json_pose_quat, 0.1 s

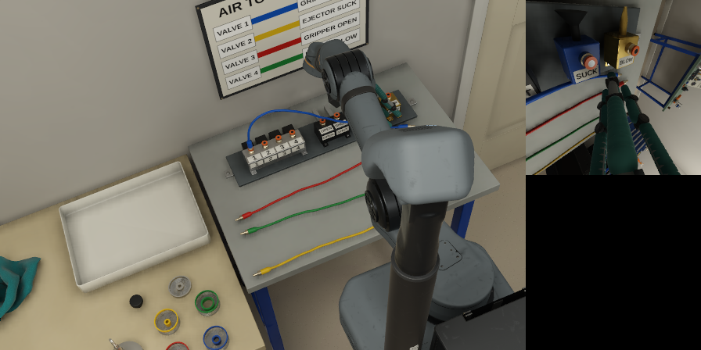R 643 -185 59, -16 -55 -82, 71 -65 29, 28. Base. Camera -339 367 1403, 57 -11 -81, -35 -93 -13
{"arm": {"position": [0.643, -0.185, 0.059], "rotation": [0.236, 0.888, 0.348, -0.185], "gripper": 0.028}, "base": [0.000, 0.000, 0.000]}

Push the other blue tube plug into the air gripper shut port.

{"arm": {"rotation": [0.237, 0.888, 0.349, -0.184]}}
